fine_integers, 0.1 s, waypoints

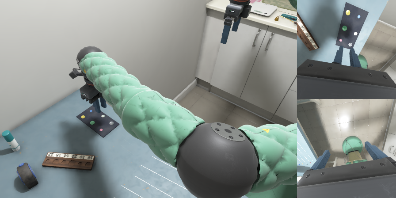R 543 36 1154, 0 0 -100, 0 -100 0, 110. L 828 488 960, 0 0 -100, 0 -100 0, 21. Camera 353 871 1560, 41 -60 -69, -82 -57 1
54258,3630,115356,31387,0,-31,11000,82838,48755,95967,31413,53,-17,2115

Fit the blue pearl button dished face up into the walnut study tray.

54219,3622,115363,31406,7,-17,11000,89210,47044,92629,31393,6,35,2115
